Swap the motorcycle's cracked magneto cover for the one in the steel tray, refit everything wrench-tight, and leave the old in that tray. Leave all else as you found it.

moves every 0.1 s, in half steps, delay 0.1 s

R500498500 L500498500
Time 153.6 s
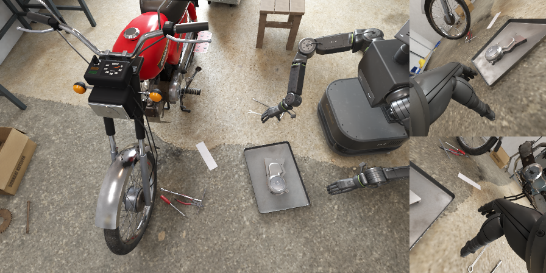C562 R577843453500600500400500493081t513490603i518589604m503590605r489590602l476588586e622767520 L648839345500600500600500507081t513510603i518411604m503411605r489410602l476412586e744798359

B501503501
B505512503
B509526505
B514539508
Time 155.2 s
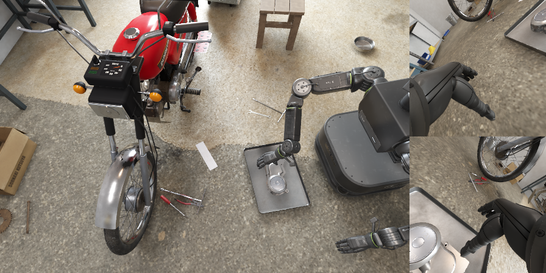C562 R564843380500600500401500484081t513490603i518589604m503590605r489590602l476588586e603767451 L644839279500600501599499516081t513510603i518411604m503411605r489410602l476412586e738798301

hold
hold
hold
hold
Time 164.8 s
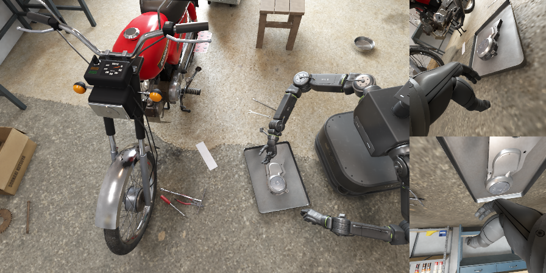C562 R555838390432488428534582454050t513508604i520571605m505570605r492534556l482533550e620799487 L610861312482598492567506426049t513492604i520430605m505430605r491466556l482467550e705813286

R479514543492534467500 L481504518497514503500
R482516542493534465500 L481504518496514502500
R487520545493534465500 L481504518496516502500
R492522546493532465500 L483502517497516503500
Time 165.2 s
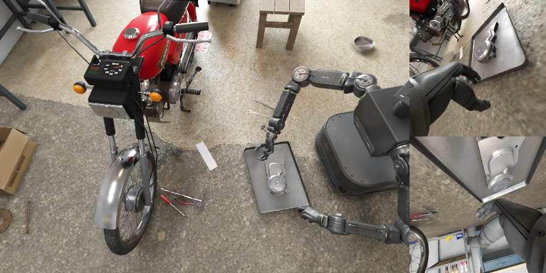C562 R551841397419498441539573444050t513508604i520571605m505570605r492534556l482533550e616789489 L607861314480598492561505421049t513492604i520430605m505430605r491466556l482467550e701814286

R497526546495532463500 L483502517497516503500
R500526545493530462500 L483502517497516503500
R503528545493530462500 L483504517497516503500
R505528546493530462500 L481504518499516502500
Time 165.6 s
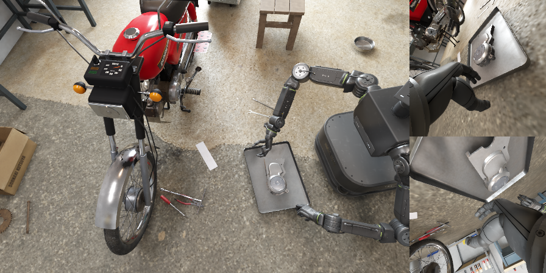C562 R550846405411514457542563434050t513508604i520571605m505570605r492534556l482533550e613780488 L604862317478597492553505415049t513492604i520430605m505430605r491466556l482467550e696816287

R506528545496530462500 L481504518499514502500
R506528545496530462500 L481502518497514503500
R509528545495530461500 L483502517496516502500
R511526542493530462500 L483504517496516502500
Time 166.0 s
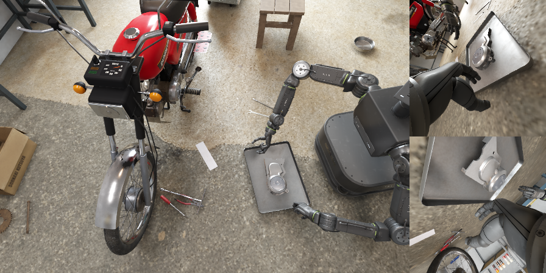C562 R551852414410536474542550424050t513508604i520571605m505570605r492534556l482533550e612775489 L600863320476597493544504411049t513492604i520430605m505430605r491466556l482467550e692817289

R517524539492528461500 L483504517497516503500
R519522536492526461500 L484504518497516503500
R525520532493526459500 L481502518497514503500
R527518529493524459500 L481502518497514503500
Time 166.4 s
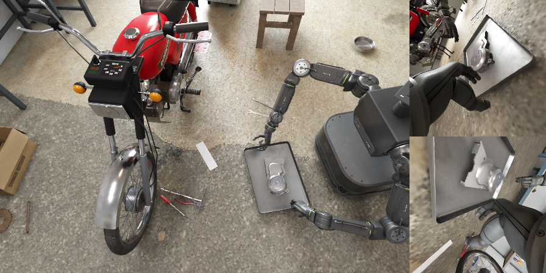C562 R554857421417555486538536415050t513508604i520571605m505570605r492534556l482533550e612772489 L597864323475596493536503407049t513492604i520430605m505430605r491466556l482467550e687819291

R533516526492524458500 L483504517499516502500
R537514524489522458500 L483502517499516502500
R540514521489522458500 L483504517497516500500
R540512521489522458500 L483502517496514502500
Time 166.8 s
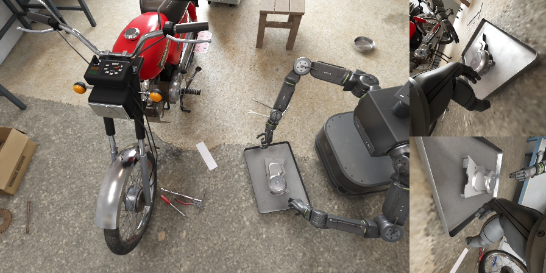C562 R560861426432573494533523409050t513508604i520571605m505570605r492534556l482533550e612768489 L594865326473596495527502404049t513492604i520430605m505430605r491466556l482467550e683820292

R540512521489522458500 L485502514497512503500
R541512523490522457500 L489502512497510503500
R541514523490522457500 L491502508499508502500
R540512521490522460500 L491502508499508502500
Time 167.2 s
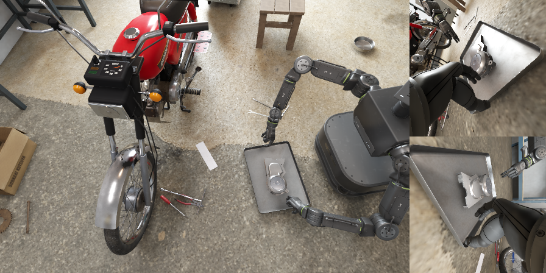C562 R568863430451587496525510404050t513508604i520571605m505570605r492534556l482533550e613766490 L592865329472596495520501402049t513492604i520430605m505430605r491466556l482467550e679820294

R535512518491518465500 L492500509499508502500
R526508512492514472500 L492500509499508502500
R516506509 L495500506
R507502504
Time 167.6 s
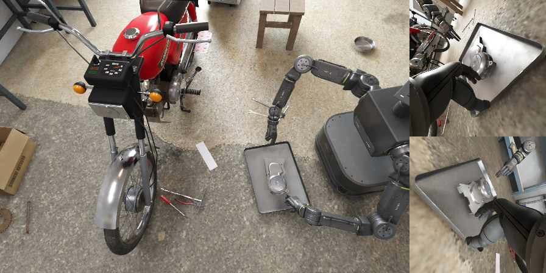C562 R574866433469595496516501401050t513508604i520571605m505570605r492534556l482533550e613766491 L590866330471596496515500401049t513492604i520430605m505430605r491466556l482467550e676821295

hold
hold
R501520498500502500500t500503500i500498500m500497500 L498520499t500497500i500502500m500503500
R500544497t500506500i500495500m500495500 L497544497t500494500i500505500m500505500
R501568496m500495500 L495568496m500505500
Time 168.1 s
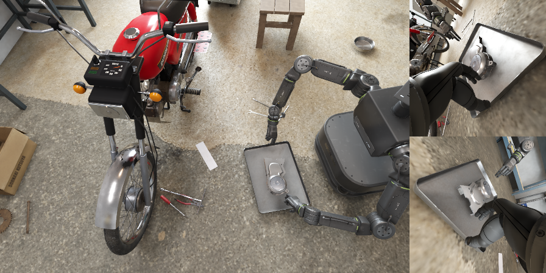C562 R574866433471595496515500401049t513509604i520570605m505570605r492534556l482533550e613766491 L590866330471596496515500401049t513491604i520430605m505430605r491466556l482467550e676821296

R501578496t500504500i500495500m500496500 L496578499t500496500i500505500m500504500
R503572497t500506499m500497499r500500499 L498572499t500494499m500503499r500500499l501500499
R503558500t501521495i499490498m500490497r500500498l500500498 L500560500t501479495i499510498m500510497r500500498l501500498
R500540500t500504500i500497500m500497500r500500499l501500500 L500542500t500496500i500503500m500503500r500500499l501500500
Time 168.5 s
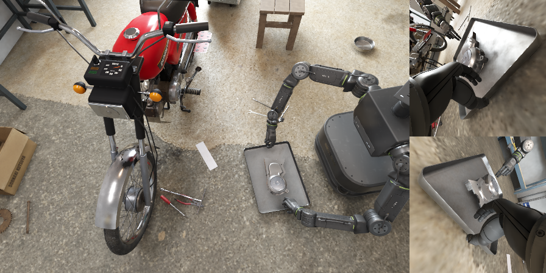C562 R574879432471596496515500401037t513515604i520564605m505564605r492534556l482533550e613777489 L589879330471596496515500401037t513485604i520436605m505436605r491466556l482467550e675824300

R500528500500502500500t500495501i501501500m500502501r500500501 L500528500t500505501i501499500m500498501r500500501
R500516500r500500501l500500501 L500516500r500500501l500500501
hold
Ri500501500 Li500499500
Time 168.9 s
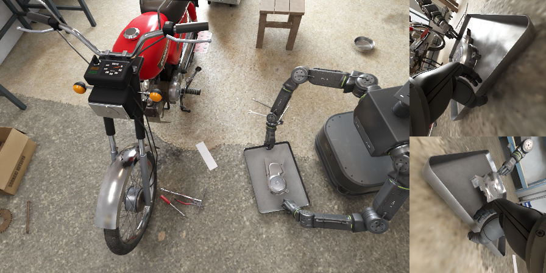C562 R575885432471596496514500401033t513518604i520562605m505563605r492534555l482533550e613783488 L589885330471596496515500401032t513482604i520438605m505437605r491466556l482467550e674825302

hold
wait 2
Rt500505500i500495500m500495500 Lt500495500i500505500m500505500
hold
Rt500505500m500495500 Lt500495500m500505500
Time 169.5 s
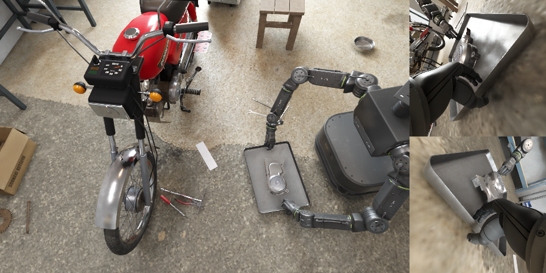C562 R575885432471596496514500401032t513517604i520561605m505562605r492534555l482533550e613783488 L589885330471596496515500401031t513483604i520439605m505439605r491466556l482467550e674826302

Rt500504500i500495500m500495500 Lt500496500i500505500m500505500
Rt500504500m500495500 Lt500496500m500505500
Ri500495500m500495500 Lt500496500i500505500m500505500
Rt499504500i500495500m500495500 L500498500t500496500i500505500m500505500
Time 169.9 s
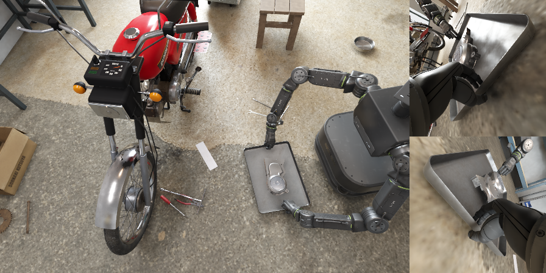C562 R575885432471596496514500401021t513522604i520555605m505555605r492534555l482533550e613783488 L589885330471596496515500401020t513478604i520445605m505445605r491466556l482467550e674826302

Rt499504500i500495500m500495500 Lt499496500i500505500m500505500
Rt500504500i500495500m500495500 Lt499496500i500505500m500505500
Rt500504500i500495500m500495500 Lt500496500i500505500m500505500
Rt500504500i500495500m500495500 Lt500496500i500505500m500505500
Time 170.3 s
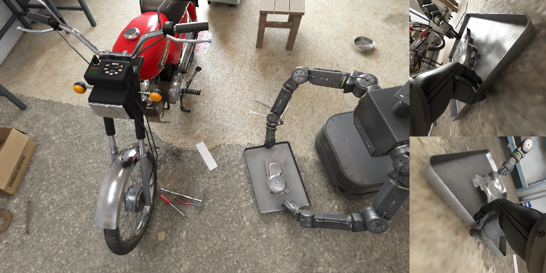C562 R575885432471596496514500401012t512526604i520550605m505550605r492534555l482533550e613783488 L589885330471596496515500401011t512474604i520450605m505450605r491466556l482467550e674826302

Rt500504500i500495500m500495500 Lt500495500i500505500m500505500
Rt500505500i500495500m500495500 Lt500495500i500505500m500505500
Rt500505500i500495500m500500499 Lt500495500i500504500
Rt500505500i499500499 Lt501490496i498505498m500505497
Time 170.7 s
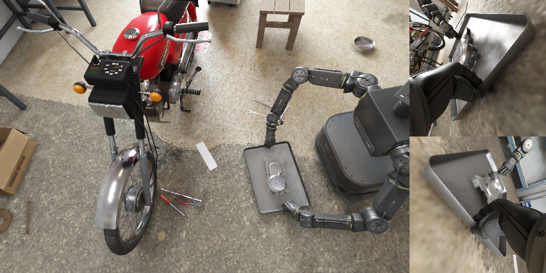C562 R575885432471596496514500401002t513531605i520545606m505545606r492534555l482533550e613783488 L589885330471596496515500401001t513469605i520455606m505455606r491466556l482467550e674826302

Rt501510496i498493497m500493497 Lt504471484i496514492m499514490r500500498l500500498
R500500500t504529484i495484492m499484492r500500498l501500498 Lt508458469i494522486m498521484
Rt508542468i493476485m497477485 Lt509457465i495524484m497523483r500500497l501500498
Rt509545463i492475483m497477483r500500497 Li496525484m498523482l501500498
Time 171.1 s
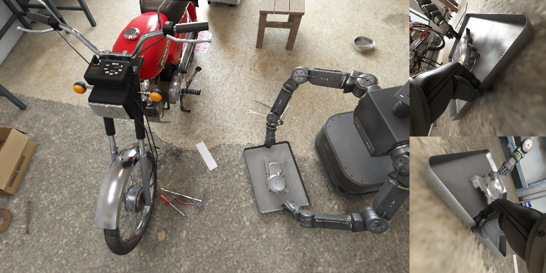C562 R575885432471596496514500401000t512533604i520543606m505543605r492534554l482533549e613783488 L589885330471596496515500401000t512466604i517457605m505457605r491466554l482467548e674826302

Ri492475484m498476483l501500498 Lt508458466r500500498
Rr500500498 Li494524485r500500498l500500498
Rr500500498l500500498 Lm497523483r500500498l500500498
Rr500500498l500500498 L500496500
R500490500 L500488500r500500498l500499498
R500480500m497476482r500500498l500500498 L500480500
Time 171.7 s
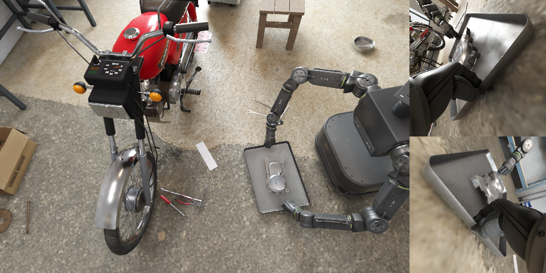C562 R575885432471596496514500401000t512534604i520543605m505543605r492533551l482533546e614783488 L589885330471596496515500401000t513466604i520457605m505457605r492466550l482467545e674826302

R500468500 L500466500
R500458500 L500456500r500499498l500499499
R500450500r500501498l500501499 L500448500
R501450498 L500450500
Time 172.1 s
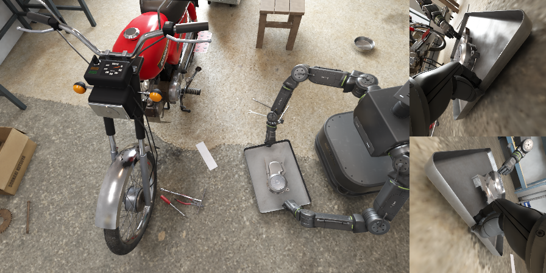C562 R575881432471596496514500401000t513534604i520543605m505543605r492533549l482533544e613780489 L589881330471596496515500401000t513466604i520457605m505457605r492466549l482466544e674825301

R500456500 L500456500
R500466500 L500468500
R500478500 L500478500t507458466r500499499l500500499
Rr500501499l500501499
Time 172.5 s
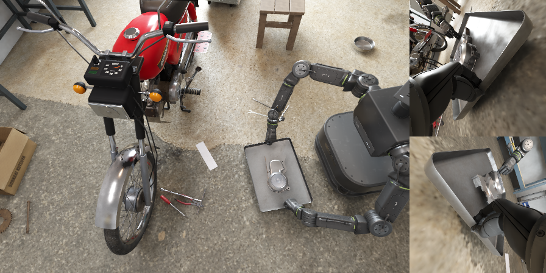C562 R574874432471596496514500401000t513534604i520543605m506543605r492534548l482534544e613774490 L589874330471596496515500401000t513466604i520457605m505457605r492465548l482465543e675823298

hold
hold
hold
Rr499501500 B502500499
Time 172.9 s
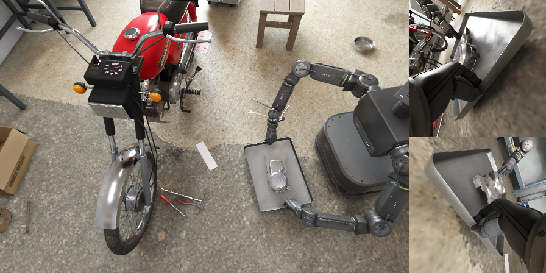C562 R575874432471596496514500401000t513534604i520543605m506543605r492535547l482535543e613773490 L589874330471596496515500401000t513466603i520457605m505457605r492465547l481465543e675823298

B508500495
B517501489
B527502482
B536502477
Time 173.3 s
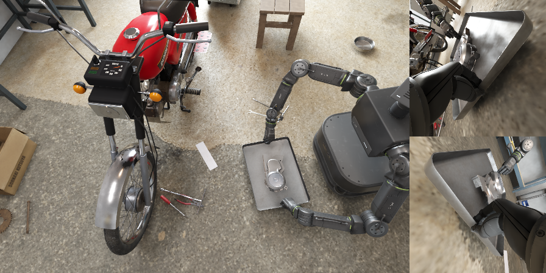C562 R571874434471596496512500401000t513534604i520543605m506543605r491536547l481535543e611773491 L583874331471596496513500401000t513466603i520457605m505457605r492465547l481465543e670823298

B544502472
B551503467
Rm497475481 B557503462
B563503459
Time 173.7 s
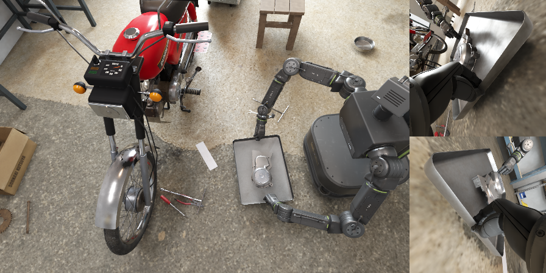C562 R556874442471596499503500400000t513534604i520543605m506543605r491536547l481535543e602773494 L559874338471596499504500400000t513466603i520457605m505457605r492465547l481465543e646823297

B568502456
B571503454
B573503453
B573503452
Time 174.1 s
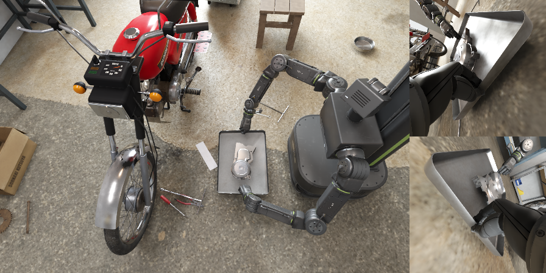C562 R537874453471596502492500400000t513534604i520543605m505543605r491536547l481535543e587773502 L529874350471596502493500400000t513466603i520457605m505457605r492465547l481465543e606823301

Lt506458467i494523486m497524482r500499500 B573502452
B571502453
B569503455
B565503458
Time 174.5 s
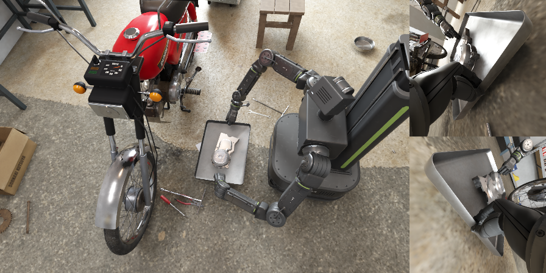C562 R514874473472596507477500403000t513534604i520543605m505543605r491536547l481535543e572773511 L490874372472596507478500402000t513466603i520457605m505457605r492464547l481465542e564823310

B560503462
B553502466
B546502470
B538502475
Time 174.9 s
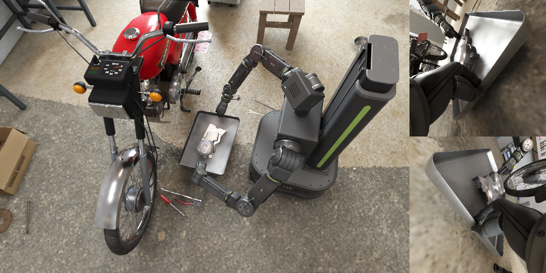C562 R500874487473596509468500405000t513534604i520543605m505543605r491536547l481535543e561773521 L467874388472596509469500405000t513466603i520457605m505457605r492464547l481465542e530823322

B529502480
B520502486
B511501493
hold
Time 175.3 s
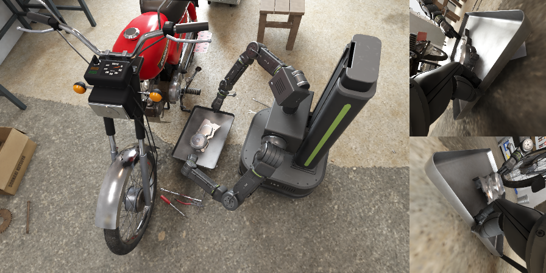C562 R493874496473596511462500408000t513534604i520543605m505543605r491536547l481535543e556773527 L454874400473596511463500407000t513466603i520457605m505457605r492464547l481465542e513823330

Rt508543465i492475485m497475480
hold
hold
R507496517 L508496515
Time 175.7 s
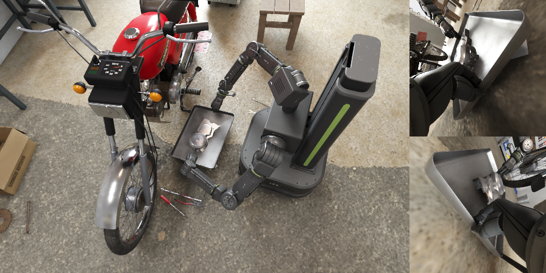C562 R493874497473596511462500408000t513534604i520543606m505543605r491536547l481535543e555773527 L453874400473596511463500407000t513466603i520457605m505457605r492464547l481465542e512823330

R514498533 L516496533
R522500557 L524500555
R527502569e542518518 L529500568
R531502577502498501500e554524521 L533502577
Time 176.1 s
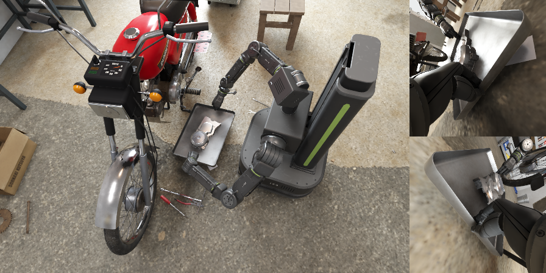C562 R495874503473596511462500408000t513534604i520543606m505543605r491536547l481535543e558773528 L456874406473596511463500407000t513466603i520457605m505457605r492464547l481465542e512824332

R532504581e558530519 L535502578
R532504581e553530515 L535502581
R532504581 L535502581
R532504581 L536502580
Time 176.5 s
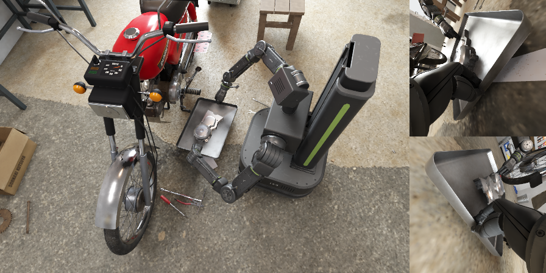C562 R500876516473596511463500407000t513534604i520542606m505543605r491536547l481535543e567778531 L461876420473596511463500407000t513466604i520457605m505457605r492464547l481465542e512827339

R531504580 L535504576
R526514565 L528514562t506459467m497524480
R519524548 L520524547
R510528528 L512528526
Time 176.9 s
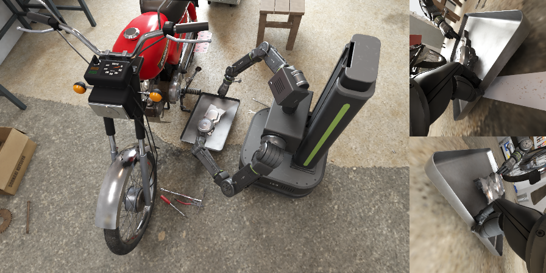C562 R505877528473596510463500407000t513534604i520542606m505543605r491536547l481535543e572781532 L466877431473596511463500407000t513466603i520457605m505457605r492464547l481465542e512830348

R505524512 L505524512
R500512503 L502514501
Ri492476485m497474479
hold
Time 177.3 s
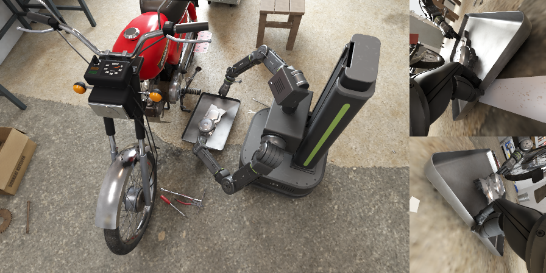C562 R506883531473596511463500407000t513534604i520542606m505543605r491536547l481535543e571786531 L468883434473596511463500407000t513466603i520457605m505457605r492464547l481465542e513831351

hold
hold
hold
Lt505459468
R499492502 L498494499
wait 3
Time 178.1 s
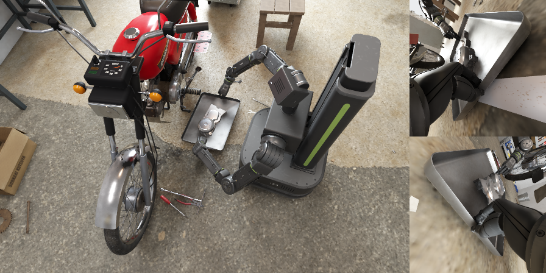C562 R506883531473596511463500407000t513534604i520542606m505543605r491536547l481535543e570786531 L468883434473596511463500407000t513466603i519457605m505457605r492464547l481465542e513831351

R502496501
R502498501 L500498500
R502502501 L501502498
R502506501 L501506498
R500508500 L500508497
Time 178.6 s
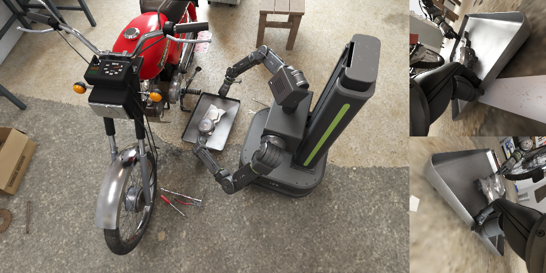C562 R506883531473596511463500407000t513534604i520543606m505543605r491536547l481535543e570786531 L468883434473596511463500407000t513466603i520457605m505457605r492464547l481465542e513831351

R500508500 L498510499
R499508502 L498510499
R502510501 L498510499
R502512501 L500512497
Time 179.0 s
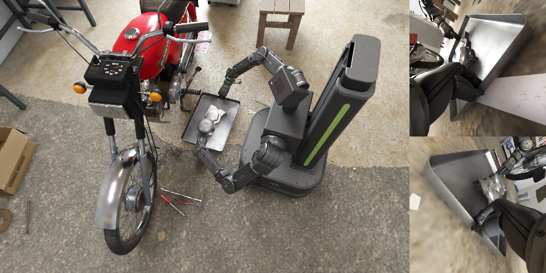C562 R505885531472595511463500407000t512534604i520542605m505543605r491536547l481535543e570788530 L468885435473595511463500407000t513466603i519457605m505457605r492464547l481465542e514831352

R500494500 L501494498500500500500
R503494500 L501494498
hold
hold
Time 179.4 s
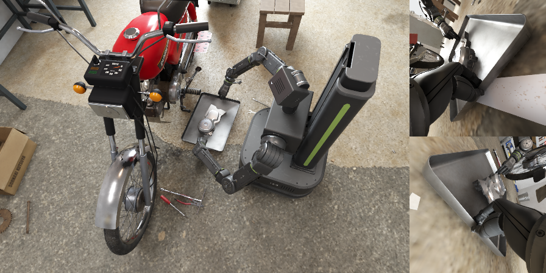C562 R505885531472595511463500407000t512534604i520542605m505543605r491536547l481535543e570788530 L468885435473596511463500407000t512466603i519457605m505457604r492464547l481465542e514831352

hold
hold
R500494500 L500494500
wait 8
R500498500t503526487i496487494m498485491 L500498500t501476488i497512494m499513492
Rt500501500i500499500m500499500 Lt500499500i500501500m500501500
Rt500499500i500501500m500501500 Lt500501500i501499500m500499500
